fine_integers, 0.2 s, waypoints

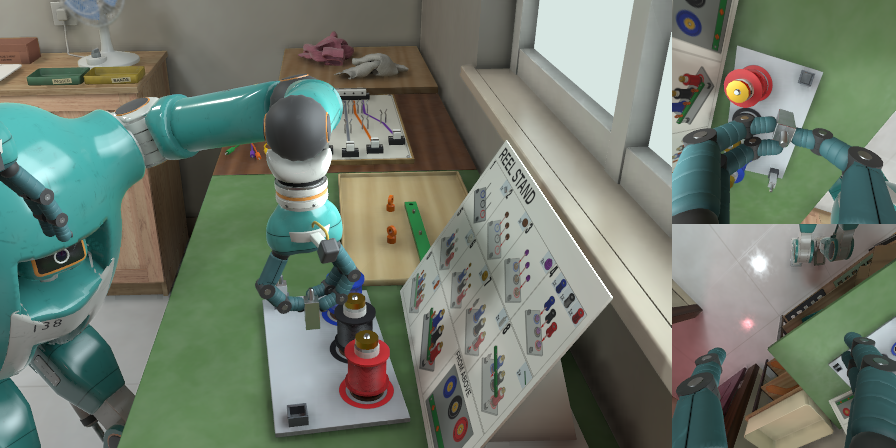R 379 -223 280, 0 0 -100, 0 100 0, 126, tips 0 -75 146, 12 74 147, -12 74 147. L 586 35 140, 2 2 -100, -59 -81 -3, 9, tips 0 15 130, 12 -14 132, -12 -8 129. Base. Camera 1009 -551 628, -49 74 -46, 84 54 -2
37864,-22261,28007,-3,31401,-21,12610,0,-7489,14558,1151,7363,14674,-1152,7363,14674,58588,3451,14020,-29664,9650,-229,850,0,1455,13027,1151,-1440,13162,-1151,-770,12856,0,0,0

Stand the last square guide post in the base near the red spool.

37865,-22273,27998,-4,31400,-6,12610,0,-7487,14560,1151,7360,14675,-1152,7360,14675,59531,-1141,12520,-29718,9381,-354,0,0,972,12808,1152,-635,12757,-1152,-762,12843,0,2,0
